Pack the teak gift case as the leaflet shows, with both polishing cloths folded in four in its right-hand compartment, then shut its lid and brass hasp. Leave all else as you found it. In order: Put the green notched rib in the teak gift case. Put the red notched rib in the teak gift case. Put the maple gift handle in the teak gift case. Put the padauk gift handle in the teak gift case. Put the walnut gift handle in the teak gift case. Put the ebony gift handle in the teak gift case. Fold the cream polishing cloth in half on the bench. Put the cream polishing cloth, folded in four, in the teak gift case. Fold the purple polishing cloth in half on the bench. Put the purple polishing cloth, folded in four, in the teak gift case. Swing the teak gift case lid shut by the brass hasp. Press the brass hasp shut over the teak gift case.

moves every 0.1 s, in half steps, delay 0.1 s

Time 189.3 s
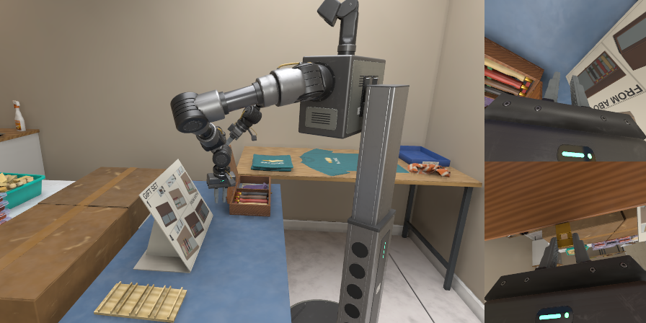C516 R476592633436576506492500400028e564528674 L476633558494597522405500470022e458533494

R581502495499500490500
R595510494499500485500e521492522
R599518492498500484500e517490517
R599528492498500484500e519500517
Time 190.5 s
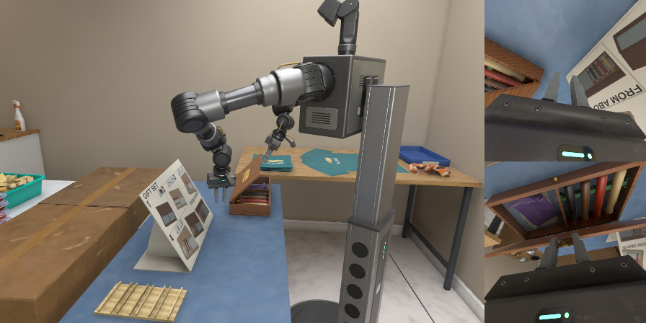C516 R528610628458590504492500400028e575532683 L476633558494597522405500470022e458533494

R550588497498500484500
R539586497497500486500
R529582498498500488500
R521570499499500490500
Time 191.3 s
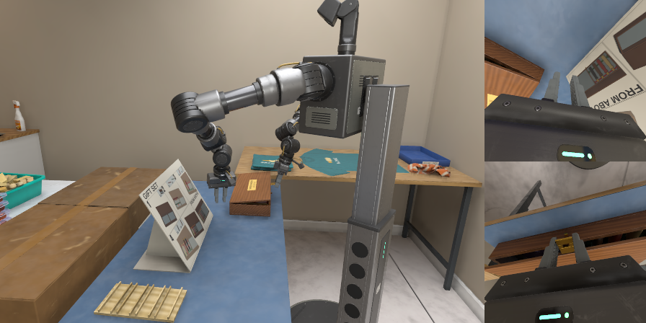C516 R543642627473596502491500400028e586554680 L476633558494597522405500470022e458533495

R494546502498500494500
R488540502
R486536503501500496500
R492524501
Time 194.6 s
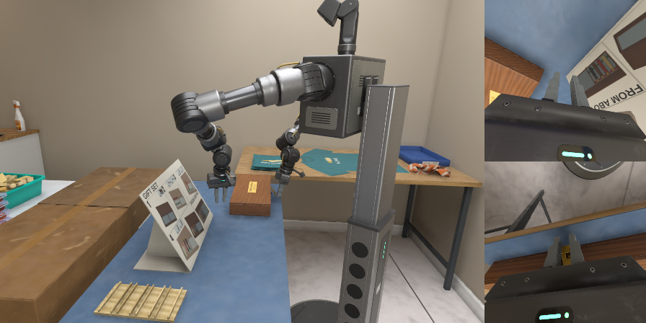C516 R546653627479598502491500400016e589561678 L476633558494597522405500470022e458533495

R471498502
R475498502
R477500502
R486500503
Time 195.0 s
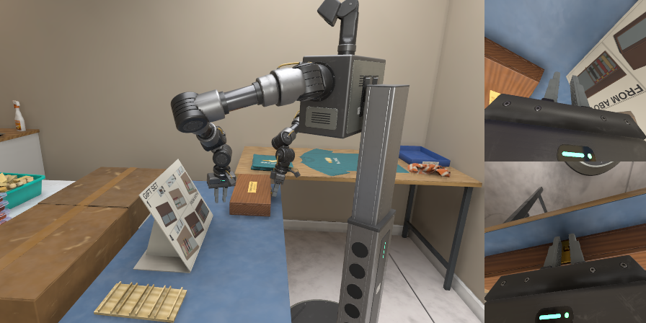C516 R540653627479598502491500400016e586560676 L476633558494597522405500470022e458533495

hold
hold
hold
R508494499
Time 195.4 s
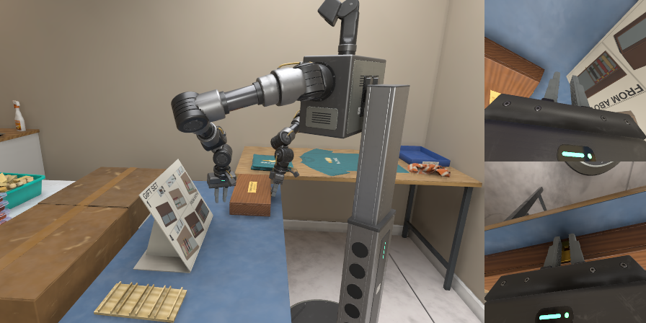C516 R539653628479598502491500400016e585560675 L477633558493597522405500470022e458533495

R525488498
R545478496e520492520
R552464496499500503534e520484525
R539438497501500508500e515474529
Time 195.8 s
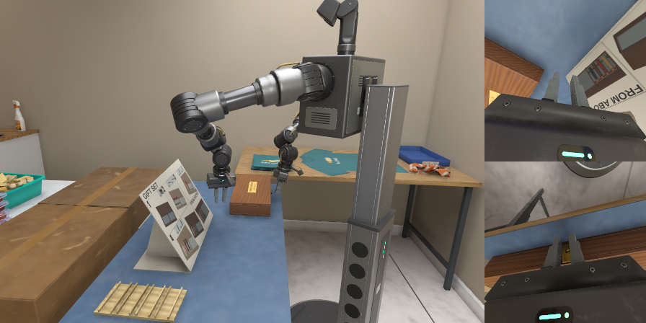C516 R545650627478598502491500400016e587559678 L476633558494597522405500470022e458533495

R520418497502500516500e508466527
R506414498502500516500
R498424501501500515500
R496440501501500510500
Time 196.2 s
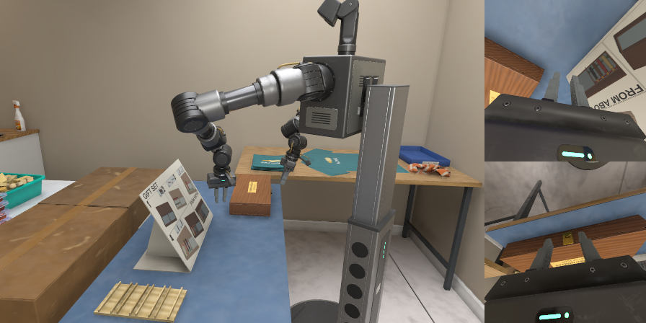C516 R549633627468595502491500400050e589553683 L476633558494597522405500470022e458533495

R496456501503500508500
R498476501501500504500
hold
hold
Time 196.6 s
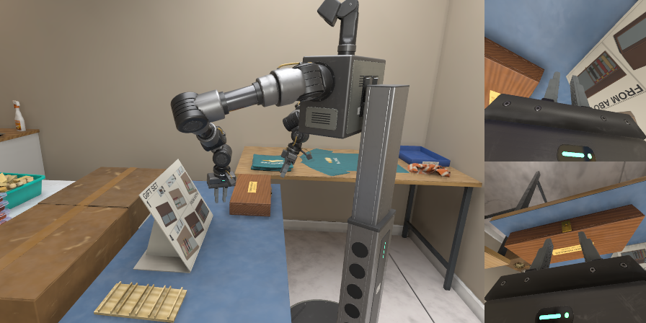C516 R549625627464593503491500400050e586547684 L476633558494597522405500470022e458533495

hold
hold
hold
hold
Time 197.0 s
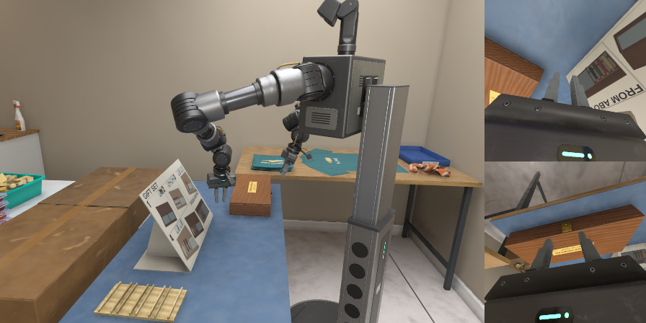C516 R549626627464593503491500400050e586547684 L476633558494597522405500470022e458533495

hold
hold
hold
hold
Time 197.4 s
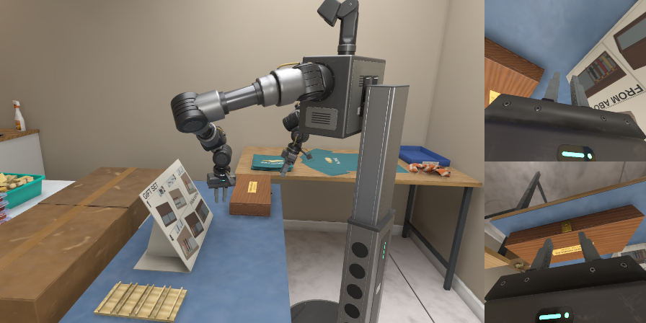C516 R549626627464593503491500400050e586547684 L476633558494597522405500470022e458533495

done
